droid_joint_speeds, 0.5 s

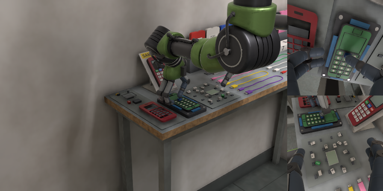R joints 3 -7 92 44 -110 -2, 413 -76 82, 31 65 -69, 95 -27 18, 126, tips 0 -75 146, 12 74 147, -12 74 147. L joints -7 -7 92 40 -74 99, 419 106 25, 1 -1 -100, 17 -99 2, 39, tips 0 28 130, 12 -28 131, -12 -28 131. Torso joints 775. Base. Camera -349 811 534, 72 -54 -42, -61 -79 -3

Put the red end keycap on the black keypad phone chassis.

[0.00, 0.00, 0.00, 0.00, 0.00, 0.00, 0.00, 0.000, 0.000, 0.000, 0.000, 0.000, 0.000, 0.000, 0.000, 0.000, -0.02, -0.01, 0.10, -0.02, -0.06, 0.07, 0.68, 0.000, -0.007, -0.006, 0.000, 0.000, 0.000, 0.000, 0.000, 0.000, 0.001, 0.000, 0.000, 0.000]
